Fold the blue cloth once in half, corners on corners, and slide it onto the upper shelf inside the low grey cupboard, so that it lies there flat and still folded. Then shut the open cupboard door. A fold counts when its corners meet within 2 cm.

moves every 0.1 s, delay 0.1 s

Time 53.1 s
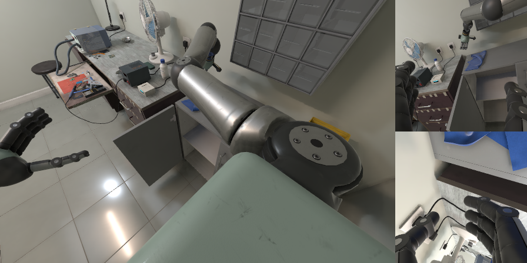C551 R514608465492577564436545438038t500458645i523513646m500513646r477513647e494553348 L409574308555508583573543448126t500576645i523426647m500426647r477426647e385599180

R502515484494530515500e495476496
R496516480493528513500e496475496
R491517477492526512500e497479496
R488516475491523511500e497483495
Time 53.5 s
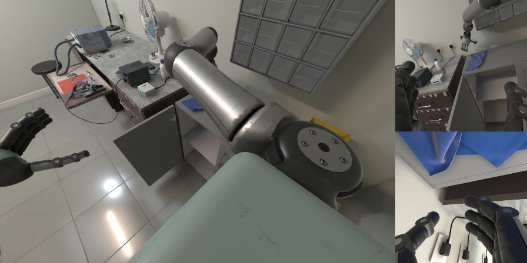C551 R515615459502581558407523471038t500458645i523513646m500513646r477513647e492542346 L409574308555508583573543448126t500576645i523426647m500426647r477426647e385599180

R486514476492519509500e498483495
R486512477493516506500e498486496
R487509480493513505500e500489497
R490506484495509504500e501492499
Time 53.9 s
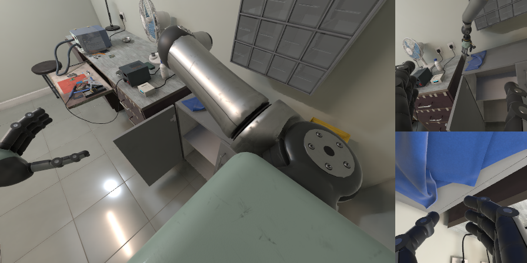C550 R509622447507589546400507502038t500458645i523513646m500513646r477513647e490533343 L409574308555508583573543448126t500576645i523426647m500426647r477426647e385599180

R494503490497505502500
R498501495498502501500
R499499498
R501499499500500500500
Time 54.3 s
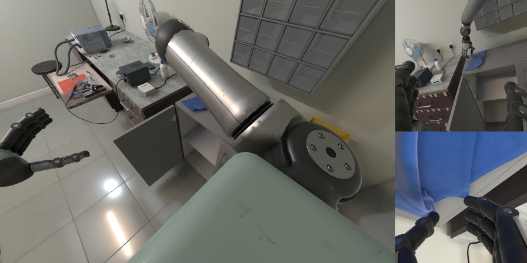C550 R506624444507591542400504509038t500458645i523513646m500513646r477513647e490532343 L409575308555508583573543448126t500576645i523426647m500426647r477426647e385599180

hold
Rt500503500i500503500m500503500r500503500
Rt500518500i500508500m500508500r500507500
Rt500515501i500514503m500508500r500511501
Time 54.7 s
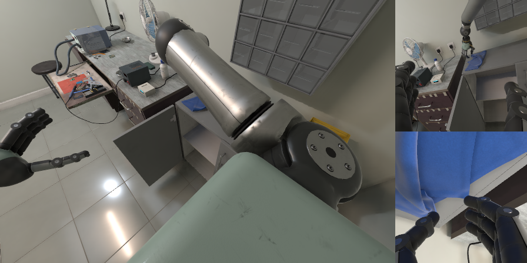C550 R506624444507591542400504509038t500458645i523514646m500514646r477513647e490532343 L409575308555508583573543448126t500576645i523426647m500426647r477426647e385599180

Rt500515501i500514503m500509500r500511502
Rt500515499i500514502m500509500r500512501
Rt500515499i500515502m500510501r500511501
Ri500515501m500510500r500510500
